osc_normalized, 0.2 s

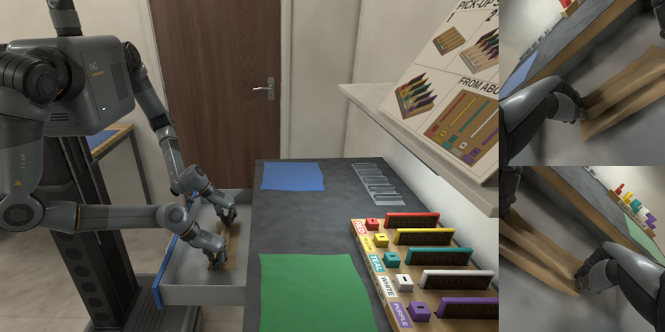R 409 -165 714, 0 0 -100, 100 -1 0, 0, tips 16 40 124, 24 50 125, 6 51 125, -13 47 121. L 418 34 714, 1 1 -100, -100 0 -1, 0, tips 16 -43 124, 24 -55 126, 6 -53 125, -13 -48 121. Base. Camera 577 -812 1379, -6 89 -45, 100 4 -5

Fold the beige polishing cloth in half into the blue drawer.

[-0.016, 0.004, 0.078, -0.004, -0.019, 0.000, 1.00, 0.000, 0.000, 0.000, 0.000, 0.000, 0.000, 0.000, 0.000, 0.000, 0.000, 0.000, 0.000, -0.016, -0.002, 0.078, -0.001, -0.026, -0.001, 1.00, 0.000, 0.000, 0.000, 0.000, 0.000, 0.000, 0.000, 0.000, 0.000, 0.000, 0.000, 0.000, 0.000, 0.000, 0.000]
